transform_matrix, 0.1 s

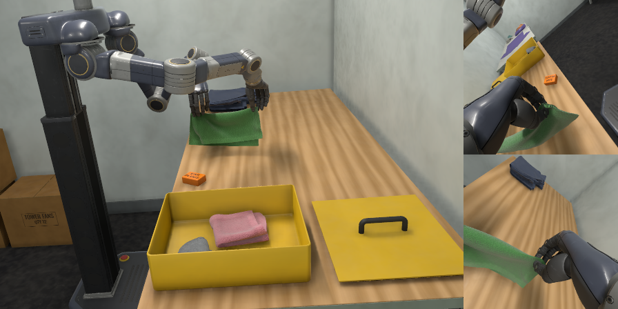R 585 59 181, 1 3 -100, 21 98 3, 1, tips 19 44 122, 21 60 125, 4 59 124, -13 56 122, -28 58 110. L 361 61 181, 0 -14 -99, 0 99 -14, 1, tips 18 -41 123, 21 -58 126, 4 -56 125, -12 -51 122, -27 -52 109. Base. Camera 553 -1518 639, -4 93 -38, 100 1 -8
right matrix: -0.978 0.211 0.008 0.585 0.211 0.977 0.031 0.059 -0.001 0.032 -0.999 0.181; gripper: 0.001; thumb: 0.019 0.044 0.122; index: 0.021 0.060 0.125; middle: 0.004 0.059 0.124; ring: -0.013 0.056 0.122; little: -0.028 0.058 0.110
left matrix: -1.000 0.005 -0.001 0.361 0.005 0.990 -0.143 0.061 0.000 -0.143 -0.990 0.181; gripper: 0.001; thumb: 0.018 -0.041 0.123; index: 0.021 -0.058 0.126; middle: 0.004 -0.056 0.125; ring: -0.012 -0.051 0.122; little: -0.027 -0.052 0.109
base: 0.000 0.000 0.000

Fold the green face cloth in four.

right matrix: -0.977 0.211 0.006 0.586 0.211 0.977 0.033 0.058 0.001 0.034 -0.999 0.181; gripper: 0.000; thumb: 0.017 0.055 0.117; index: 0.020 0.050 0.122; middle: 0.004 0.056 0.123; little: -0.028 0.059 0.110
left matrix: -1.000 0.004 -0.003 0.363 0.005 0.990 -0.141 0.061 0.002 -0.141 -0.990 0.181; gripper: 0.000; thumb: 0.017 -0.055 0.117; index: 0.020 -0.047 0.121; middle: 0.004 -0.052 0.123
base: -0.034 0.020 0.000
